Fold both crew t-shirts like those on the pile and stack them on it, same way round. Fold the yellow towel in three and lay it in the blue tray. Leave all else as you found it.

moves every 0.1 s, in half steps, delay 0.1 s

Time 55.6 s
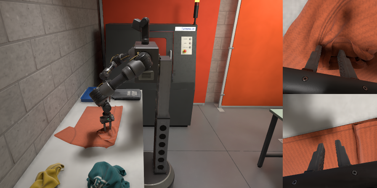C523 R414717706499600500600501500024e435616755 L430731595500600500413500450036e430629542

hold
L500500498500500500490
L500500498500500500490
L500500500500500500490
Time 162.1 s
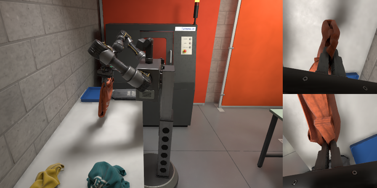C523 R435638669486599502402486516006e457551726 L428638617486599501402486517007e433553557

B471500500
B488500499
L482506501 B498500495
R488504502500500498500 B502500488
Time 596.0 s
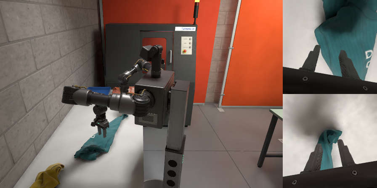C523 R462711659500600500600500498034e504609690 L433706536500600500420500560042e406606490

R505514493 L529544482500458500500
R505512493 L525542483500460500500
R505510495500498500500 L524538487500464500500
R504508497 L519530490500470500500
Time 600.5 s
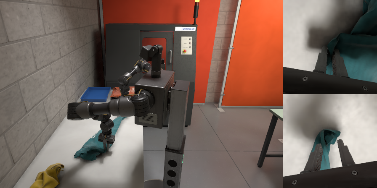C523 R463714657500600500600500500034e503612690 L438734532491600502403491522009e408632493

L500504500500500500494
hold
hold
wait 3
L500492500
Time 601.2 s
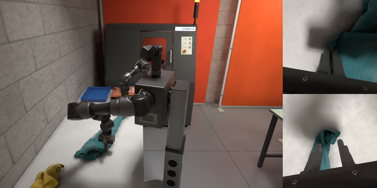C523 R463714657500600500600500500034e503612690 L438734532491600502403491522005e408632493

L502484498499498496500
L502470500
L500460500499496494500
L500448500499496494500
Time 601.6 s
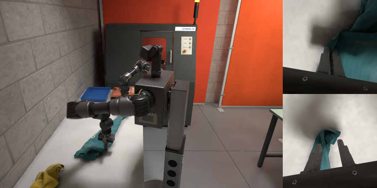C523 R463714657500600500600500501034e503612690 L438729532494600502403493521005e407628492

L498446498499496494500
L498444498499496494500
L498444498499496494500
L498444500497496494500
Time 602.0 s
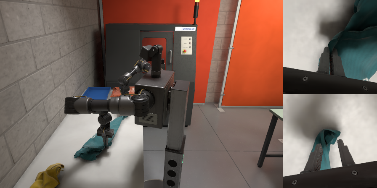C523 R463714657500600500600500500034e503612690 L438720532497600501402497519005e406622491

L498444500497496494500
L496444501499496496500e501446496
L496444499499494496500
L494444499500494498500
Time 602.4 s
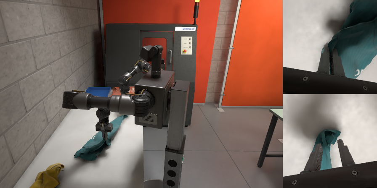C523 R463715657500600500600500501034e503612690 L437709532500600500401500516005e405613489

L492444501500494498500
L492446501500494500500
L490446500500494500500
L490448500500494500500
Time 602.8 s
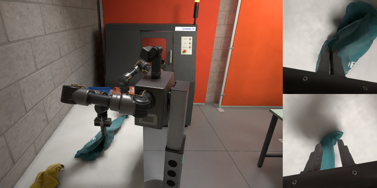C523 R463714657500600500600500501034e503613690 L436698532500600500401500512005e406603487

L490454500500494500500
L492462501500494500500
L494472501
L496482501
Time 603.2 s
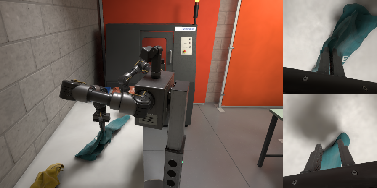C523 R463714657500600500600500500034e503613690 L434690532500600500400500508005e407596484

hold
hold
hold
hold
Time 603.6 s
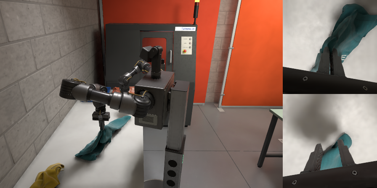C523 R463714657500600500600500501034e503613690 L434689532500600500400500508005e407594484

L500500500
hold
hold
hold
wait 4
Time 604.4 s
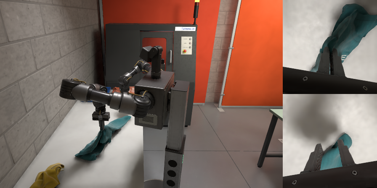C523 R463714657500600500600500500034e503613690 L434689532500600500400500508005e407594484

hold
hold
hold
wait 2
L494502499500500498500
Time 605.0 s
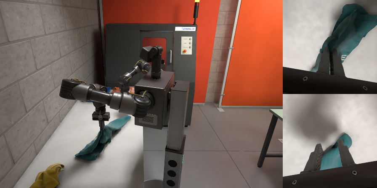C523 R463714657500600500600500500034e503613690 L434689532500600500400500508005e407594484

L486506501499500496500
L476512500501500494500
L469514500500500492500
L465518500500500492500
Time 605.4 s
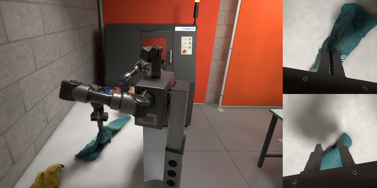C523 R463714657500600500600500500034e503613690 L431690532503600500400503508005e407595482

L462518501500500490500
L462522501500500490500
L464522501500500490500
L464524501500500492500
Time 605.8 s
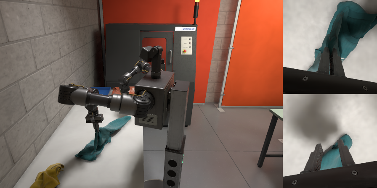C523 R463714657500600500600500501034e503613690 L423694533510599500401510508005e406599478

L464524501500500492500
L464526501501498494500
L466526502501498494500
L467528500500500492500
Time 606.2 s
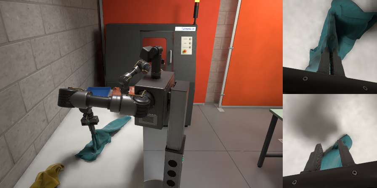C523 R463714657500600500600500500034e503613690 L417699533515599500401515508004e405604477

L468530502500500492500
L466530502500500492500
L468530502500500492500
L467530500500500492500
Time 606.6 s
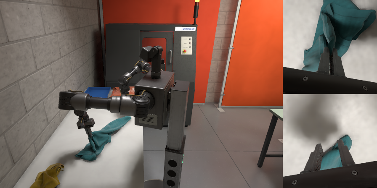C523 R463714657500600500600500500034e503613690 L410704533521598500403521508004e405608479

L469530500501500494500
L470532502500500492500e498516523
L470530502500500492500
L470532504499500492500
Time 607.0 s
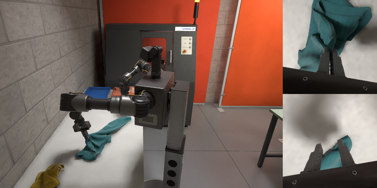C523 R463714657500600500600500500034e503612690 L404711534527596501404527508004e405613483

L470532504499500492500
L472532503501500494500
L474530501501500494500
L480524500501500494500
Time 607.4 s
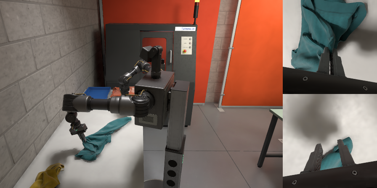C523 R463714658500600500600500500034e503612690 L399716534532595500405532508004e405617488

L486516501
L492510501
hold
hold
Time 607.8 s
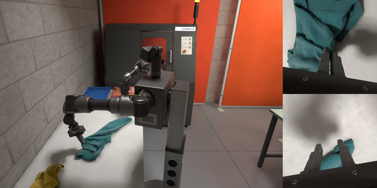C523 R463714657500600500600500501034e503612690 L396720534534594500406534508004e406620492

hold
hold
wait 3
R500498500 L501490496
R500496498 L503480493498500502500
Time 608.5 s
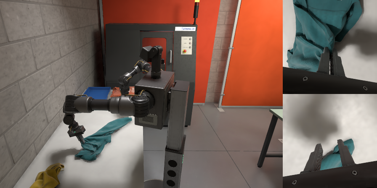C523 R463714657500600500600500500034e503612690 L396719534534594500406534508004e406620492

R498492498 L506466491499500506500
R497490496 L508458490500500508500
R497488496 L510450486500500508500
R497488496 L510446486500500508500
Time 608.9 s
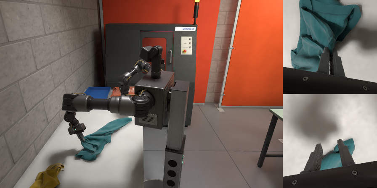C523 R462713657500600500600500501034e503612690 L397713533530595500405530508004e405616488

R497488496 L509444484500500508500
R497488496 L509442484500500508500
R497488496 L511444482500500510500
R497486494 L511444482500500510500e506452464
